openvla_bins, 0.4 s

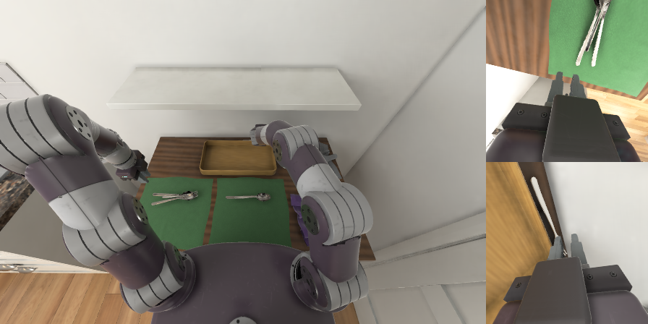R 96 -138 890, 16 -18 97, -1 -98 -18, 18. L -379 59 684, 0 50 86, 0 86 -50, 18. Base. Head 0 52. Camera 687, 0 -61 -79

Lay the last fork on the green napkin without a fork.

128 127 132 127 127 129 50 128 128 128 128 128 128 49 128 128 128 128 128
